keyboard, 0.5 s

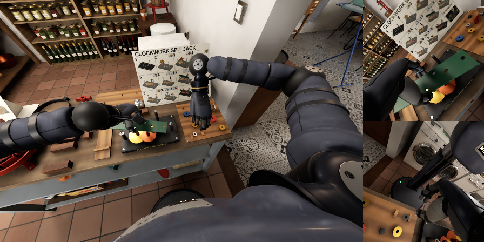R 87 437 301, 0 100 0, 12 0 -99, 22, tips 15 28 125, 24 66 126, 6 65 125, -10 40 66, -21 39 60. L -187 431 288, 0 100 2, -9 2 -100, 46, tips 16 -16 124, 24 -77 125, 7 -77 126, -10 -43 56, -22 -42 51. Base. Camera 1403, 0 82 58, 100 0 0

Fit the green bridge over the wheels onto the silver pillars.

R> x1 L> d23 f12 w17 q16 x15
